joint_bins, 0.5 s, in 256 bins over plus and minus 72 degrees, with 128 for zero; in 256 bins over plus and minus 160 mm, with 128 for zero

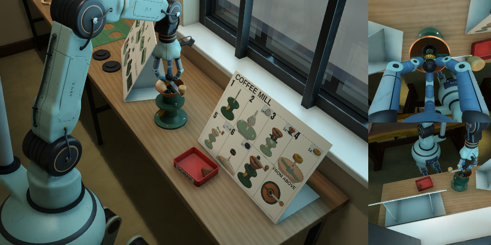R joints -5 10 95 -1 64 147, 462 41 207, 1 0 -100, -79 -62 -1, 28, tips 0 -22 147, 19 11 146, -19 11 146. Torso joints 155. Camera -314 -752 988, 54 50 -67, 68 -74 -1

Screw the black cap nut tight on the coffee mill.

128 128 128 127 128 28 76 128 123 129 131 130 128 125 130 128 128
